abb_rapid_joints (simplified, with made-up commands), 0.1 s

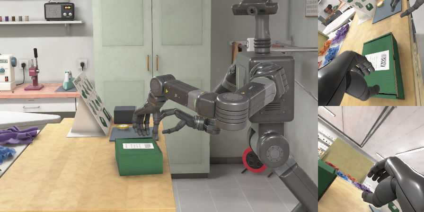R joints 30 47 -86 134 -69 -84 93, 384 -126 105, 89 3 -45, 45 1 89, 36, tips 15 21 124, 21 72 125, 4 72 125, -12 73 122, -28 75 109. L joints 75 58 -70 114 87 -61 -5, 440 157 142, 2 -2 -100, -52 85 -3, 33, tips 15 -23 124, 21 -71 125, 4 -71 125, -13 -72 122, -27 -74 109. Torso joints 315. Base. Camera 468 1941 581, -3 -98 -19, -100 4 -1
T_ROB_R: MoveAbsJ [30.2,47.1,-86.4,133.5,-68.9,-84.4,92.9], v10, fine, tool0;
T_ROB_R: g_MoveTo 36.1;
T_ROB_R: Set_thumb [15.3,21.1,124.4];
T_ROB_R: Set_index [21.0,72.5,125.3];
T_ROB_R: Set_middle [3.9,71.9,125.4];
T_ROB_R: Set_ring [-12.2,72.6,121.6];
T_ROB_R: Set_little [-27.7,75.0,109.3];
T_ROB_L: MoveAbsJ [74.9,57.5,-69.5,113.7,87.3,-60.7,-4.9], v10, fine, tool0;
T_ROB_L: g_MoveTo 33.2;
T_ROB_L: Set_thumb [14.9,-22.6,124.5];
T_ROB_L: Set_index [21.0,-70.7,125.3];
T_ROB_L: Set_middle [3.9,-70.8,125.1];
T_ROB_L: Set_ring [-12.5,-71.6,121.6];
T_ROB_L: Set_little [-27.5,-73.8,109.4];
Set_torso [314.9];
Set_base [0.0,0.0,0.0];

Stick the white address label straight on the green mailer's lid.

T_ROB_R: MoveAbsJ [30.1,47.0,-86.3,133.7,-69.0,-84.5,92.8], v20, fine, tool0;
T_ROB_R: g_MoveTo 36.8;
T_ROB_R: Set_thumb [15.5,20.6,124.4];
T_ROB_R: Set_index [20.9,72.7,125.3];
T_ROB_R: Set_middle [4.0,72.2,125.5];
T_ROB_R: Set_ring [-12.2,72.8,121.6];
T_ROB_R: Set_little [-27.9,75.5,109.3];
T_ROB_L: MoveAbsJ [76.6,64.6,-67.8,112.6,95.7,-62.8,-13.3], v400, fine, tool0;
T_ROB_L: g_MoveTo 40.7;
T_ROB_L: Set_thumb [14.9,-18.3,124.5];
T_ROB_L: Set_index [21.0,-74.9,125.2];
T_ROB_L: Set_middle [3.9,-75.0,125.1];
T_ROB_L: Set_ring [-12.5,-75.7,121.6];
T_ROB_L: Set_little [-27.5,-77.9,109.4];
Set_base [0.0,0.1,0.0];
